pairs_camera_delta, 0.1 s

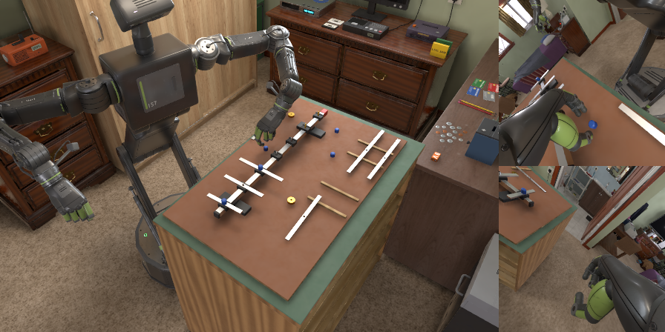R -492 149 1173, 2 71 70, 78 42 -46, 15, tips 18 26 107, 17 68 107, 6 43 74, -10 40 66, -21 39 60. L 66 -105 1541, 3 72 70, 79 -44 42, 36, tips 15 -21 124, 24 -72 126, 6 -72 125, -10 -41 66, -21 -39 60. Base. Camera 1926, -3 -72 -70

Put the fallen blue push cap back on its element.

R: position x=+0 y=+0 z=+0 rotation rx=+0.1 ry=+0.0 rz=+0.0 grip=+1 thumb thumb_x=+0 thumb_y=+0 thumb_z=+1 index index_x=+0 index_y=+0 index_z=+0 middle middle_x=+0 middle_y=+0 middle_z=+0 ring ring_x=+0 ring_y=+0 ring_z=-1 little little_x=+1 little_y=+0 little_z=+0 | L: position x=+0 y=+0 z=-1 grip=+1 thumb thumb_x=+0 thumb_y=+0 thumb_z=+0 index index_x=+0 index_y=+0 index_z=+0 middle middle_x=+0 middle_y=+0 middle_z=+0 ring ring_x=+0 ring_y=+0 ring_z=+0 little little_x=+1 little_y=+0 little_z=+0 | base forward=+0 left=+0 turn_left=+0.0
